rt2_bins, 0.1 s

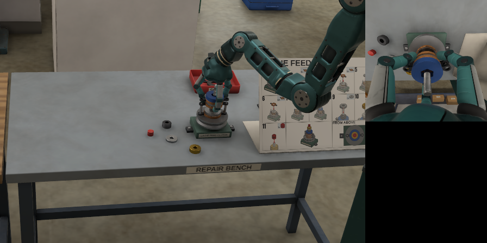R 479 -38 107, 0 0 -100, -96 -27 0, 50, tips 0 -31 152, 29 17 152, -31 18 152. Base. Camera -338 1473 1087, 44 -72 -53, -82 -57 9

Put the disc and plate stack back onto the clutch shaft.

0 128 128 126 128 128 128 193 128 128 128 128 128 128 129 128 128 128 128 128
